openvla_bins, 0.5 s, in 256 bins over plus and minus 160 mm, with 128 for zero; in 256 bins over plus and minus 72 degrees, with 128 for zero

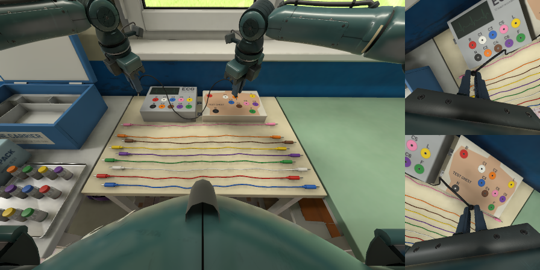R 119 -153 509, 0 47 88, 75 -59 31, 11. L -221 -163 495, -2 47 88, 77 57 -29, 11. Base. Head 0 49. Camera 430, 0 -66 -75

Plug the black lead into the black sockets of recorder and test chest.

87 141 160 145 117 159 1 141 135 161 146 137 95 0 128 128 128 128 128
